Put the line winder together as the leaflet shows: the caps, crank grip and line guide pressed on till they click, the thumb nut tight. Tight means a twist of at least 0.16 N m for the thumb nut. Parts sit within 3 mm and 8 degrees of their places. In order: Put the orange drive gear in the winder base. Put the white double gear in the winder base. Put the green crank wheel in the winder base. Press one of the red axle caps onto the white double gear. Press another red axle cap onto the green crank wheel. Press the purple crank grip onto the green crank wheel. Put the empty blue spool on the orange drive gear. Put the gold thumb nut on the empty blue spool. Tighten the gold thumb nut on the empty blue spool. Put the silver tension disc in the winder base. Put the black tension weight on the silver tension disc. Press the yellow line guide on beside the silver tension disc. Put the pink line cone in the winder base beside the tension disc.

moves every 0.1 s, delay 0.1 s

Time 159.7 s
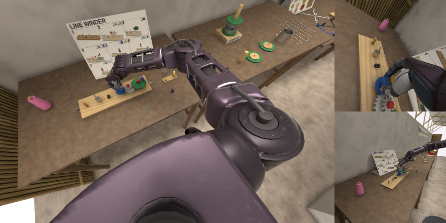C566 R433634350500600500405500530034t514518605i520561605m507569607r492533556l483533550e519571334 E470566

R498500527m498490498
R480500518t500499500i498491499
R476499496m499500500
R484499478i500499500m500501500
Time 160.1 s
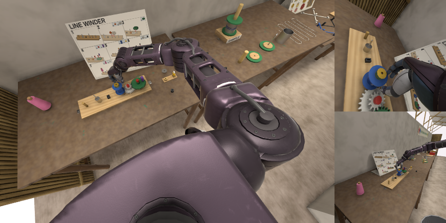C566 R432634358500600500405500531030t513518605i520561605m505559605r492533556l483533550e514571332 E470566

R489499470i500501500m500502500
R489499470
R502499474t506506500
R521500482t504507499
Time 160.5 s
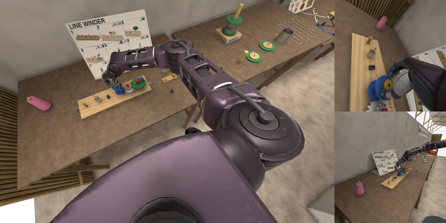C566 R427634350500600500405500531036t510513605i520561605m505561605r492533556l483533550e512571331 E470566

R526500502t501502500e525495508
R517499518
R511499529t499499500m500497500
R512500531m498492499
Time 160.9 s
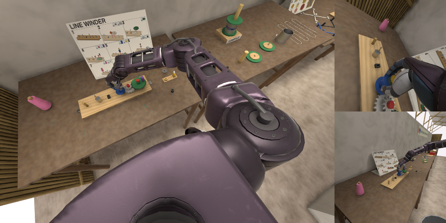C566 R434634350500600500405500530035t513518605i520561605m507569606r492533556l483533550e519570334 E470566

R505501524m498489499
R494500512i497491499m499494499
R486499493i499492499m500499500
R486498482i500498500m500502500
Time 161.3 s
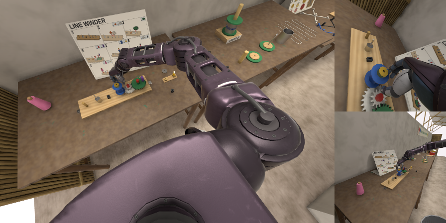C566 R434634357500600500405500531030t513518604i520562605m505559605r492533556l483533550e517570333 E470566

R491499483i500501500
hold
R500500498i500501500
hold
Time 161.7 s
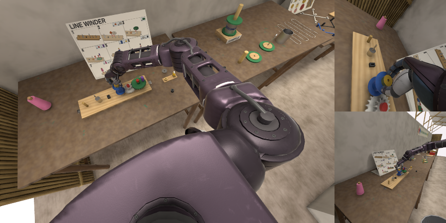C566 R431634352500600500405500531030t513518604i520561605m505561605r492533556l483533550e516570333 E470566

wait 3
R499499498
hold
hold
R499499498
hold
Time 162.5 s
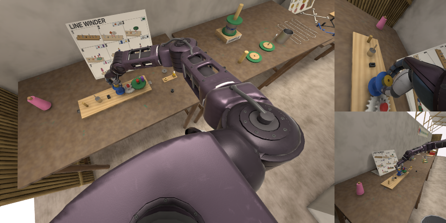C566 R431634352500600500405500531031t513518604i520561605m505561605r492533556l483533550e516570333 E470566

hold
Rt500504500i500496500m500495500l499500500
hold
Rt500504500i500496500m500495500
Rt500499500i500496500m500495500
Ri500496500m501500500
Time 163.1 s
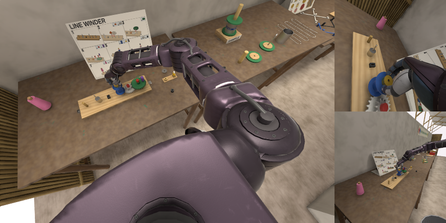C566 R431634352500600500405500531025t513519604i520556605m505556606r492533556l482533550e516570333 E470566

Rt500501500i500501500m500499500
Rt501516496i499494498m500493497r500501499l501500499
Rt503528490i498488496m499487494r500500497l501500498
Rm500487494
Ri499487496m500486494l501500498
Rt501525491r500500498l501500498
Rr500500498
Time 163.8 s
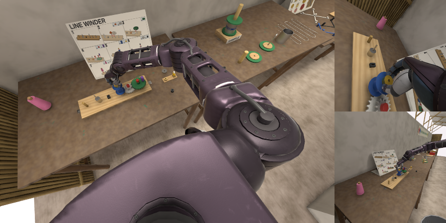C566 R431634352500600500405500531020t514522604i521554605m506555605r492533552l483533547e516570333 E470566

Ri498489496r500500498l500500498
Rt501527490i497488496m499486494r500500498l500500498
Rt501530487i497486495m499484493r500500498
R500499499500501500500t502535483i497484494m499482491r500500498l500500498
R500499499500506500500t501528489i498487496m499485494r500501498
R500499499500513500500t500526490i498488496l500501499
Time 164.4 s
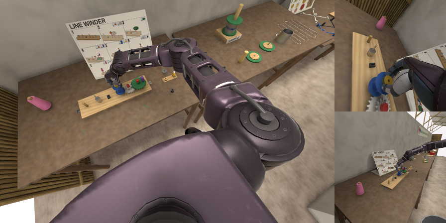C566 R431634352500600500406500534020t514522604i520554605m507555605r492533549l482533544e516570333 E470566

R500499498500517500500t501530487i498486495m497484493
R500499499500518500500t502525490i498489496m498486494r499501499e497501499
R500499500501519500500l500501499
R500499500501519500500t506528488i497489496m500483492
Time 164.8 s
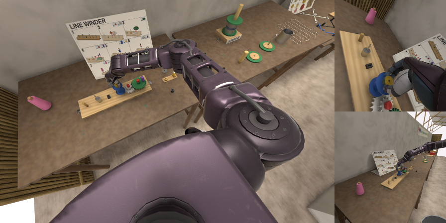C566 R431634352500600500416500554020t509522604i521553604m504556605r492535548l482534543e515571332 E470566

R501499500501519500500t508532486i497487495m500482491r500501499
R500499500500518500500t509535483i497485494m500481490l500501500
R500499500500518499500t510534484r500501499
R501499500500519499500
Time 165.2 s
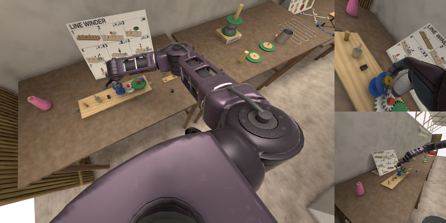C566 R431634352500600500429500571019t508523603i520553604m505555605r492535547l482535543e514573331 E470566

R501499499500519500500t512534484m500481491
R501499499500518500500e490502496
R501499499500514500500
R501499498501510499500t514534483
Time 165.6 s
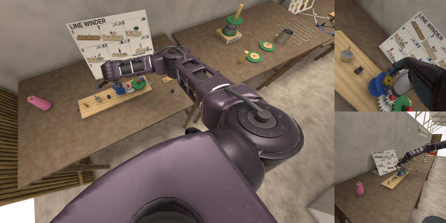C566 R431634352500600500448500585018t506523603i521553604m508556605r492536547l482535543e510575330 E470566

R501499498500508500500
R501499498500507500500t516535483i496485494m496480490
R501499499500506500500
R501499499500507499500
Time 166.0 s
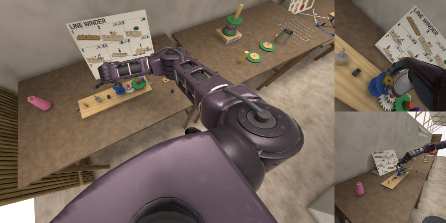C566 R431634352500600500456500590018t506524603i520553604m504556605r492536547l482535543e509575329 E470566

R501499499500511499500t517534482i497483493m503482491
R500499499500515500500i497482493m504485493
R499499498500512500500
Rt513534482i496480492
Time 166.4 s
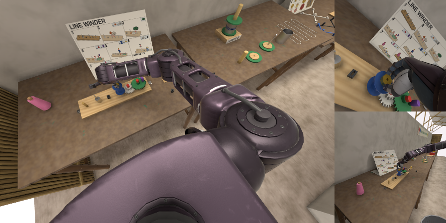C566 R431634352500600500470500595017t511524604i521555605m504552604r492536547l482535543e505576327 E470566

hold
hold
R497499497500505500500e493493500
R497499497500509500500m502488494e489490499
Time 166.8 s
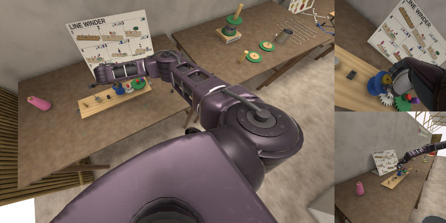C566 R431634352501600500473500596017t511524604i518556605m502550604r492536547l482535543e504576327 E470566

R494499497500507501500m502494497
R493499497
hold
Rt510532483i500478491
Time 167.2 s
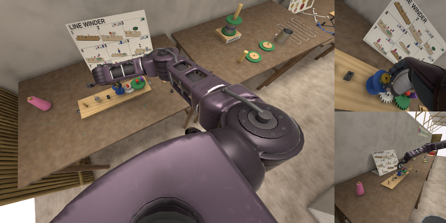C566 R432634353501600501481499598014t513525603i517556605m504547602r492536547l482535543e501574327 E470566

hold
R498500499500500500500
hold
Ri498477491m500496499
R496500499
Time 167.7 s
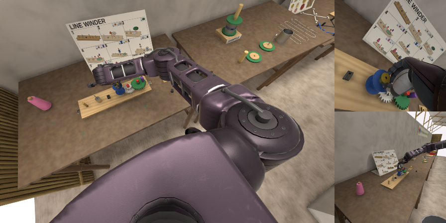C566 R433634353501600501482499598013t513526603i519556605m505545602r492536547l482535543e503574327 E470566

R499500500500500500500
Rt508532483i496477490m500499499
hold
Rt507532484m500502501
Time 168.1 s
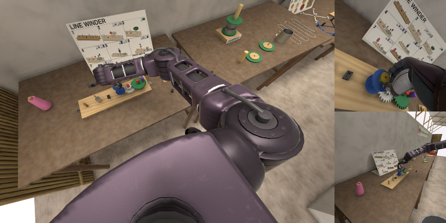C566 R433635353502600501482499598008t515527603i513554604m504542600r492536547l482535543e503574328 E470566

Rt506529486i504483494m500497498
hold
Rt504526488i504482493
R492499499t502512496i501492498m500500501
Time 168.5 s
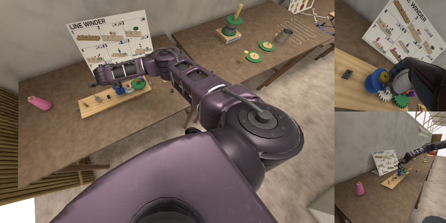C566 R434635353502600501482499598007t515528603i516554604m504540599r492536547l482535543e503574328 E470566

R488498498499499501500t500499500i498500500m500503502e493495498
R486498495499498502500t503495501i496504500m500505502e492496498
Rt505494500i498505500m500507501e495497499
Rt507491501i499511500m500517503r500499502l500499501
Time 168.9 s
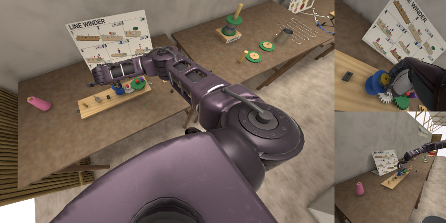C566 R432635353501600500482500598013t509524603i514556605m504543600r492536547l482535543e501573327 E470566

Rt504491500i501508500m501521504r500498505l500498504
Rt501493501i503503501m501524505r500499504l500499503
R495500498t498498501i504498501m502519503l501498503
Rm501503501r500500502l501499503
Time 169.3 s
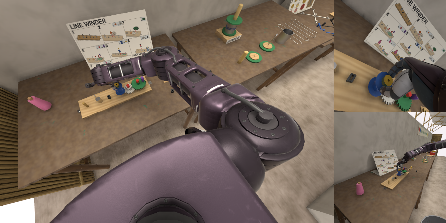C566 R431634352500600500481500598037t515515604i516564605m505565605r492534551l482534546e502573327 E470566

Ri503499500m500495500
Rt499501500m500493500r500500502
Rm500496500r500500502l500500501
Rl500500501
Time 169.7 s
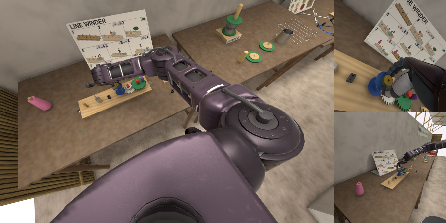C566 R431634352500600500481500598034t513516604i520562605m505563605r492534553l482533549e502573327 E470566

R499500499500499500500r500500502l500500501
R500500499500496500500
R500499499500493500500
R500499499500489500500
R500499499500486500500
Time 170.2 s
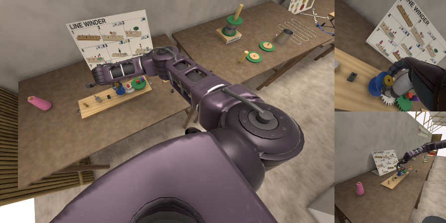C566 R431634352500600500476500597033t513516604i520562605m505563605r492534555l482533550e503573327 E470566

R500500499500483500500
R500500499500481500500
R500499499500480500500
R500499499500480500500e512493507
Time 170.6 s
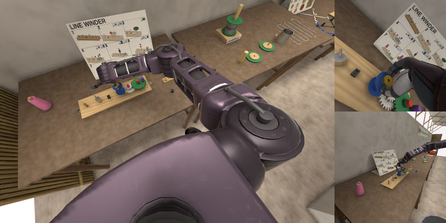C566 R431635352500600500453500589033t513516604i520562605m505563605r492534555l482533550e508572330 E470566

R500499499500480500500
R500499499500480500500
R500499498499480500500
R500500499499480500500
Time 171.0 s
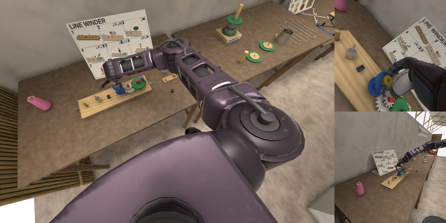C566 R431634352501600500431500573033t513516604i520562605m505563605r492534555l482533550e512569332 E470566

R500500499500481501500
R500499499500482501500
R500499499500484500500
R500499499500485500500
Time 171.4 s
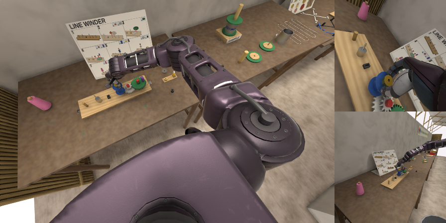C566 R431634352500600500417500556033t513516604i520562605m505563605r492534555l482533550e514569333 E470566

R500500499500487500500
R500500499500489500500e499495501
R499499499500491500500
R499499498500492500500
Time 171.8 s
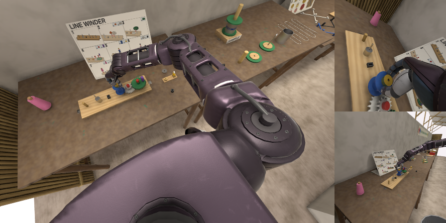C566 R431635352500600500408500539033t513516604i520562605m505563605r492534555l482533550e514567333 E470566

R500499498500493500500
R500499499500495500500
hold
hold
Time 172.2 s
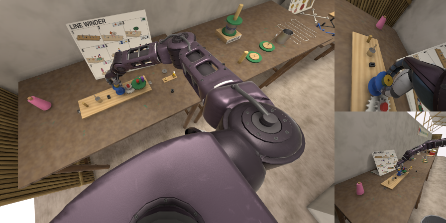C566 R431634353500600500405500531033t513516604i520562605m505563605r492534555l482533550e514567333 E470566

hold
Rt500501500i500499500m500499500
R500499498t500507499i500496499m500497499r500500499
Rt500504500i500498500m500498500r500499500
Rt500509498i500495499m500495499r500500498l500501499
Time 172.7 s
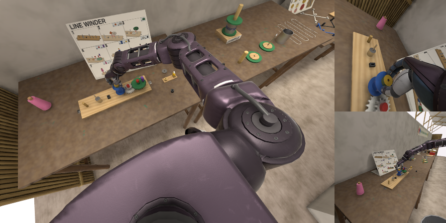C566 R431634352500600500405500531027t513520604i520559605m505561605r492534555l482533550e514567333 E470566

Rt500497501i500502501m500501501r500500501l500500501
Ri500502500l500500501
Rt500495501
R501499504t500498500i500501500
R504499514
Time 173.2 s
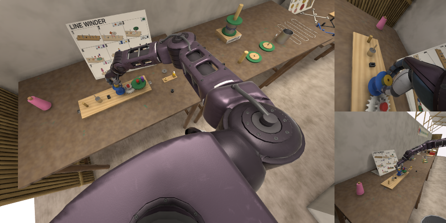C566 R431634352500600500405500531030t513518605i520561605m505561606r492534556l482533550e514567333 E470566

R501499519
R491500515
R486500501
R490500484501500500500
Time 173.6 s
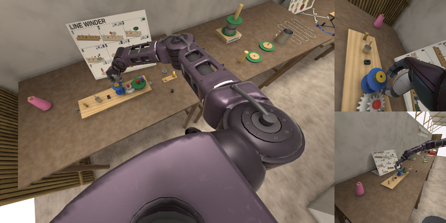C566 R431634358500600499405500531031t513517605i520561605m505561606r492534556l482533550e512568333 E470566

R493499473
R489499469e495495500
R494499469t508503501
R512498474t510508500
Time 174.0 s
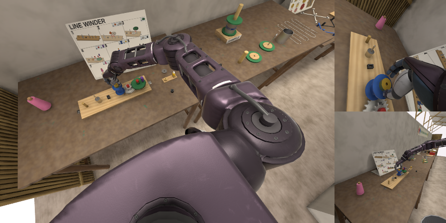C566 R427635351500600500405500531038t505511604i520561605m505561606r492534556l482533550e510567332 E470566

R525500491t504505500
R522499512t500501500
R513500525
R513500531m499496499
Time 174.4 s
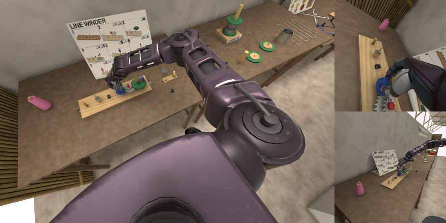C566 R433634347499600500405499530032t514518605i520561605m506564606r492534556l482533550e517565335 E470566

R505501529t499500500m498491498
R487500524m499491498
R476500507i498492499m500498499e469502491
R480499486i500498500m500501500
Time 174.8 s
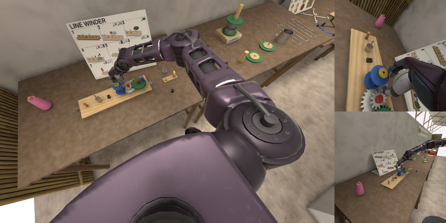C566 R433634358500600500405500531031t513518605i520563606m505560605r492534556l482533550e515566334 E470566

R487499473
R488499469
R494499470t508502500
R512498475t510507500
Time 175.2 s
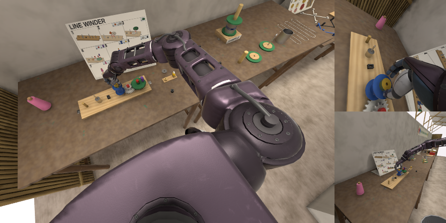C566 R427635351500600500405500531037t505511604i520561606m505561605r492534556l482533550e510565332 E470566

R525499491
R522499511t500501500
R513500525
R512500532
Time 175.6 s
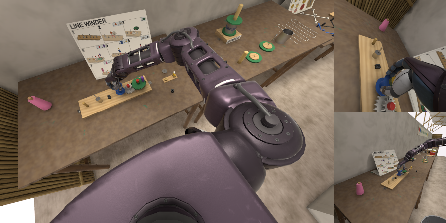C566 R433634347499600500405499530032t514518605i520561606m507564606r492534556l482533550e517564335 E470566

R509501527t499500500m498491499e501497501
R499501519m499491499
R489500502i497491499m499498500
R485499486i499496499m500501500
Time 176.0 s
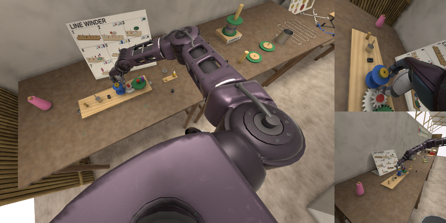C566 R435634357500600500405500531032t513518605i521563606m506560605r492534556l482533550e516563334 E470566

R489499481i500499500
R495499487i501501500
hold
Ri500501500
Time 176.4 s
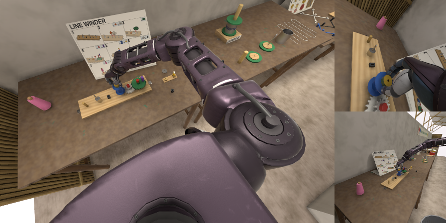C566 R431634352500600500405500531030t513518605i520560605m505561605r492534556l482533550e513563334 E470566

hold
Rt500505500i500495500m500495500
hold
Rt500505500i500495500m500495500
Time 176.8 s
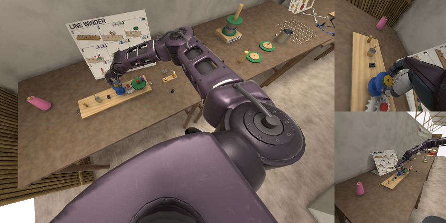C566 R431634352500600500405500531026t513520605i520559605m505559605r492534556l482533550e513563334 E470566

Rt500500499i500495500m500499500
Rt500502500i500499500
Rt501516496i499493498m499492497r500500499l500500499
Rt503530489i498487495m499486494r500500497l501500498
Rt504533486i497485494m499484493
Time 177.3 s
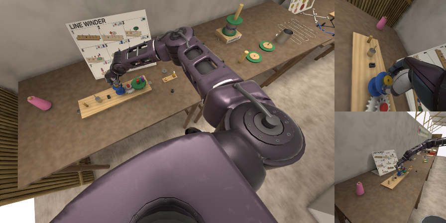C566 R431634352500600500405500531021t513522605i520555605m505556605r492534555l482533550e513563334 E470566

Rt504533485i497484494m500484493l501500498
Ri497483494m500484493r500500498l501500498
Rr500500498
Rt504534484m499483493r500500498l500500498
Ri498482493m499483492r500500498l500500498
Rt504535483r500500498
R499499499500503500500t504536482i497481493m500482492r500500498l500500498
